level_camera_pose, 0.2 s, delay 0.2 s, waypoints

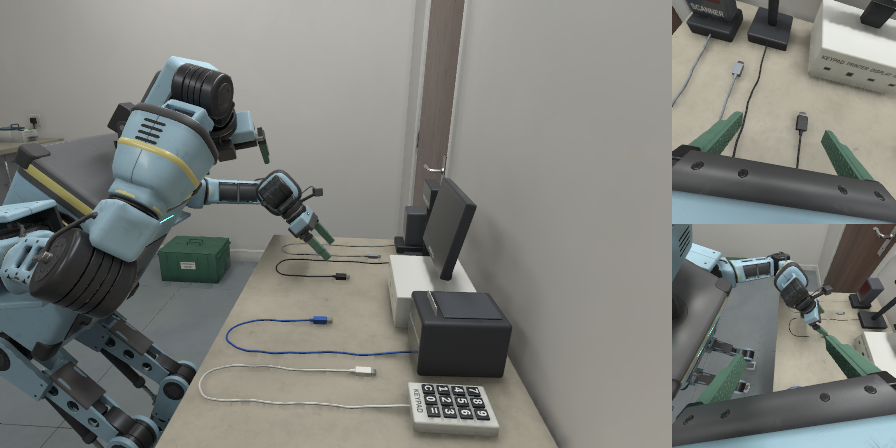R -196 155 812, 3 66 75, 97 -19 13, 110. L -11 431 1056, 69 72 -5, -7 -1 -100, 110. Base. Camera 506, 1 33 95, 100 -3 0
R451539453503566575597481513110 L497608514569572495493499400110 B500500500

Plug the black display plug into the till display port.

L496611504573568494493499400110
